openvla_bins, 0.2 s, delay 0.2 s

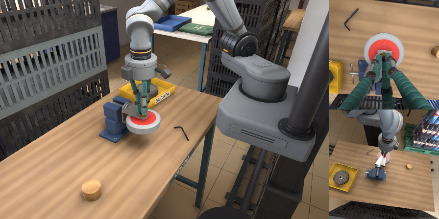R -77 1 862, -2 83 55, 31 53 -79, 12. Base. Camera 649, 2 -83 -55

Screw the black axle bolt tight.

127 128 128 126 204 177 13 128 128 128
